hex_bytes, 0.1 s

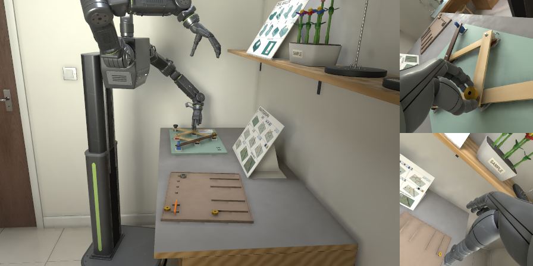R 21 75 1236, 0 100 0, 100 0 -10, 81, tips 13 -10 103, 18 89 104, 3 90 105, -11 90 102, -24 88 86. L -18 592 1983, -1 100 0, 7 0 100, 21, tips 11 -22 105, 20 -56 106, 5 -55 105, -9 -36 47, -19 -36 43. Base. Camera 657, 1 30 95, 100 -3 0

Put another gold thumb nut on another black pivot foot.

80080080080080080000080080080080080080080080080080080080080080080080480B8037F180956DAA77FC8287FF8027D88018007D87FE800800800800800800800800800
